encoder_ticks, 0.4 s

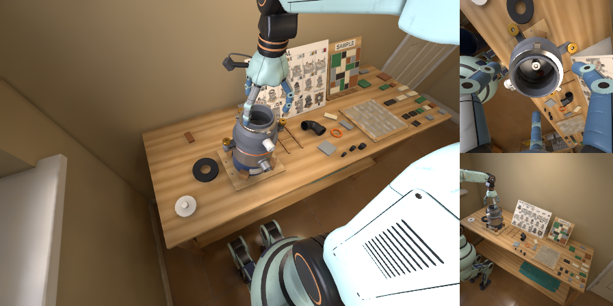R joints 10 -9 105 2 73 50, 352 -58 301, 0 1 -100, 49 -87 0, 124, tips 0 -70 147, 61 35 147, -61 35 147. Torso joints 180. Base. Camera 42 180 637, 50 -23 -83, -42 -91 0
2166,1951,3243,2076,2875,2613,124,0,-70,147,61,35,147,-61,35,147,180,0,0,2048

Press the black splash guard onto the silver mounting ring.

2167,1951,3233,2076,2887,2613,125,0,-71,147,62,35,147,-61,35,146,180,0,0,2048
